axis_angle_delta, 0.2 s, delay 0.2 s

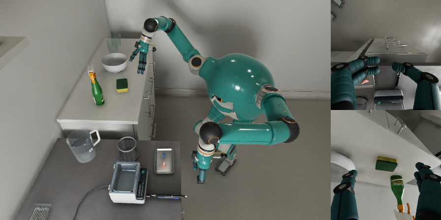R 455 -422 928, 44 -12 -89, 27 96 0, 126, tips 0 -75 146, 12 74 147, -12 74 147. L 664 246 817, 10 -1 -100, 71 70 7, 23, tips 0 21 129, 12 -20 130, -12 -20 130. Camera 1052 478 1570, -49 -54 -68, -73 68 0

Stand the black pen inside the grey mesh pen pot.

right position: 0.0 0.0 0.0
left position: 3.0 -0.2 -1.1; rotation: -0.65 -0.12 -0.75 0.2; gripper: 2.4; thumb: 0.0 0.0 0.0; index: 0.0 0.0 0.0; middle: 0.0 0.0 0.0
